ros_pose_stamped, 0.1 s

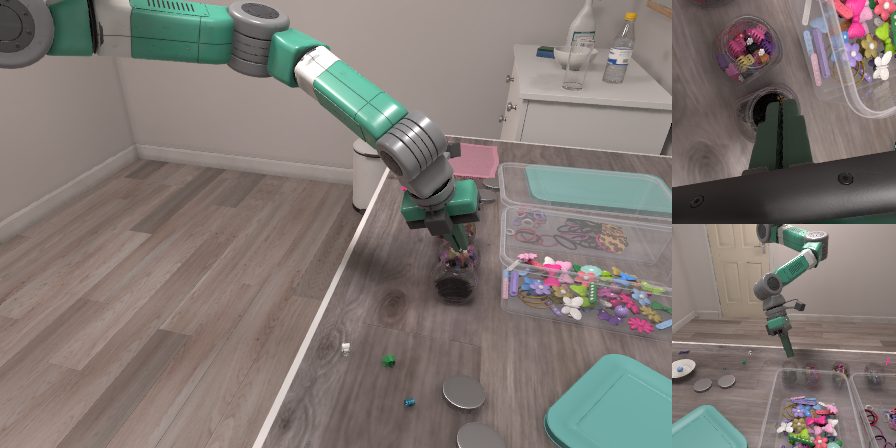R 641 152 116, 37 35 -86, 93 -11 36, 2. Camera 632 -552 559, -24 82 -52, 96 28 0
pose: {position: {x: 0.6407, y: 0.1520, z: 0.1163}, orientation: {x: 0.697, y: 0.665, z: 0.266, w: 0.001}}
gripper: {position: 0.0021}

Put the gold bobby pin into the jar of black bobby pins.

pose: {position: {x: 0.6407, y: 0.1519, z: 0.0963}, orientation: {x: 0.697, y: 0.665, z: 0.267, w: 0.002}}
gripper: {position: 0.0001}
